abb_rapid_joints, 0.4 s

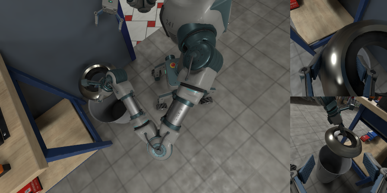R joints 52 35 -10 136 88 -74 141, 466 -76 392, 24 91 -35, 91 -9 40, 96. L joints 72 52 -51 133 29 -87 -118, 586 212 264, 73 -1 -69, -2 -100 0, 69. Torso joints 71. Base. Camera 294 450 842, 7 -31 -95, -99 11 -10
T_ROB_R: MoveAbsJ [52.0,35.1,-9.6,136.3,87.6,-73.6,141.1], vmax, fine, tool0;
T_ROB_R: g_MoveTo 96.0;
T_ROB_L: MoveAbsJ [71.8,52.0,-51.4,132.8,29.5,-87.3,-117.8], vmax, fine, tool0;
T_ROB_L: g_MoveTo 69.4;
Set_torso [71.2];
Set_base [0.0,0.0,0.0];

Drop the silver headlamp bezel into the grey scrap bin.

T_ROB_L: MoveAbsJ [70.4,52.6,-51.7,131.9,28.5,-85.0,-117.7], vmax, fine, tool0;
T_ROB_L: g_MoveTo 59.6;
Set_base [0.0,0.2,0.0];
